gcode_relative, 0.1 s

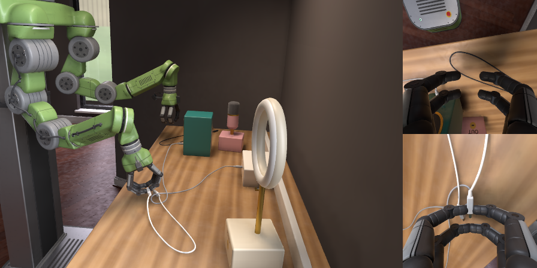R 486 -309 787, 29 11 -95, -87 -39 -31, 5, tips 19 -9 130, 18 11 130, -18 5 130, -18 -5 131. L 463 250 858, 3 1 -100, 19 98 2, 30, tips 19 23 130, 18 -23 131, -18 -23 131, -18 23 131. Base. Camera 715 -1261 1292, -6 95 -30, 100 8 4

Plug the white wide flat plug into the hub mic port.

T1 G91 G1 X4.6 Y10.2 Z10.2 A-1.8 B-0.6 C5.2 S0.1
T2 G91 G1 X21.5 Y7.0 Z14.8 A0.8 B-0.6 C-4.6 S30.0
